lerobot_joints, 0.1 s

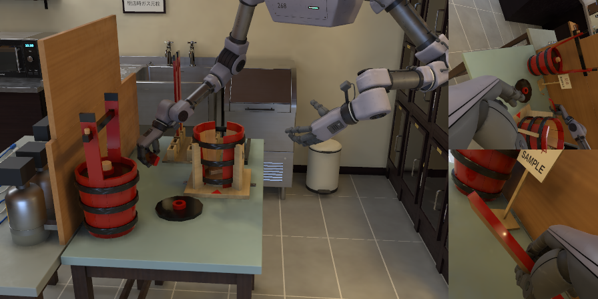R joints -12 22 71 23 -23 10, 360 -461 64, 3 8 -100, 96 -27 1, 0, tips 17 47 118, 21 56 124, 5 49 121, -12 43 55, -28 40 51. L joints -28 40 128 90 -60 55, 278 163 363, -30 -95 -8, -72 17 67, 96, tips 15 12 123, 26 -105 124, 5 -106 125, -16 -106 122, -40 -102 103. Torso joints 786. Base. Camera 1440 898 795, -69 -62 -37, -67 74 0
{"right_j1.pos": -11.6, "right_j2.pos": 22.0, "right_j3.pos": 70.7, "right_j4.pos": 23.2, "right_j5.pos": -22.7, "right_j6.pos": 10.3, "right_grip.pos": 0, "right_thumb_x.pos": 17.3, "right_thumb_y.pos": 47.4, "right_thumb_z.pos": 118.4, "right_index_x.pos": 21.3, "right_index_y.pos": 56.1, "right_index_z.pos": 123.8, "right_middle_x.pos": 5.0, "right_middle_y.pos": 49.2, "right_middle_z.pos": 120.8, "right_ring_x.pos": -11.8, "right_ring_y.pos": 43.2, "right_ring_z.pos": 55.2, "right_little_x.pos": -27.7, "right_little_y.pos": 40.0, "right_little_z.pos": 51.0, "left_j1.pos": -27.9, "left_j2.pos": 39.9, "left_j3.pos": 127.9, "left_j4.pos": 89.8, "left_j5.pos": -60.1, "left_j6.pos": 55.0, "left_grip.pos": 100, "left_thumb_x.pos": 15.1, "left_thumb_y.pos": 12.0, "left_thumb_z.pos": 123.1, "left_index_x.pos": 25.9, "left_index_y.pos": -105.5, "left_index_z.pos": 124.4, "left_middle_x.pos": 5.0, "left_middle_y.pos": -106.2, "left_middle_z.pos": 125.3, "left_ring_x.pos": -16.1, "left_ring_y.pos": -106.3, "left_ring_z.pos": 121.7, "left_little_x.pos": -39.7, "left_little_y.pos": -102.1, "left_little_z.pos": 103.2, "t1.pos": 785.8, "forward.pos": 0.0, "left.pos": 0.0, "turn_left.pos": 0.0}

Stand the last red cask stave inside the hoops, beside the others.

{"right_j1.pos": -18.2, "right_j2.pos": 26.8, "right_j3.pos": 79.0, "right_j4.pos": 24.0, "right_j5.pos": -24.3, "right_j6.pos": 15.5, "right_grip.pos": 0, "right_thumb_x.pos": 18.8, "right_thumb_y.pos": 61.8, "right_thumb_z.pos": 111.9, "right_index_x.pos": 20.3, "right_index_y.pos": 42.7, "right_index_z.pos": 119.2, "right_middle_x.pos": 5.0, "right_middle_y.pos": 44.4, "right_middle_z.pos": 118.6, "right_ring_x.pos": -11.6, "right_ring_y.pos": 42.2, "right_ring_z.pos": 56.2, "right_little_x.pos": -27.3, "right_little_y.pos": 39.3, "right_little_z.pos": 51.7, "left_j1.pos": -27.9, "left_j2.pos": 39.9, "left_j3.pos": 127.9, "left_j4.pos": 89.8, "left_j5.pos": -60.0, "left_j6.pos": 55.0, "left_grip.pos": 100, "left_thumb_x.pos": 15.0, "left_thumb_y.pos": 12.0, "left_thumb_z.pos": 123.1, "left_index_x.pos": 25.9, "left_index_y.pos": -105.4, "left_index_z.pos": 124.4, "left_middle_x.pos": 5.0, "left_middle_y.pos": -106.2, "left_middle_z.pos": 125.3, "left_ring_x.pos": -16.1, "left_ring_y.pos": -106.3, "left_ring_z.pos": 121.7, "left_little_x.pos": -39.7, "left_little_y.pos": -102.0, "left_little_z.pos": 103.2, "t1.pos": 785.8, "forward.pos": 0.0, "left.pos": 0.0, "turn_left.pos": 0.0}
